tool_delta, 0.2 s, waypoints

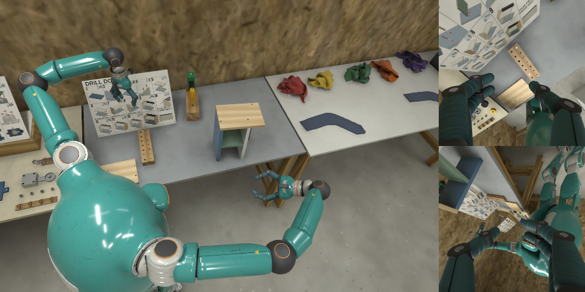R 215 973 520, -84 45 30, -11 40 -91, 40, tips 0 -29 145, 12 28 147, -12 28 147. L -357 932 906, 0 100 0, 89 0 -45, 58, tips 0 38 146, 12 -37 147, -12 -37 147. Base. Camera 1235, 5 81 58, 100 -7 0

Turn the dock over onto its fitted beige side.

R508492512513487517500t500501500i500501500m500501500 L500500500500500500501t500500500i500500500m500500500 B500500500
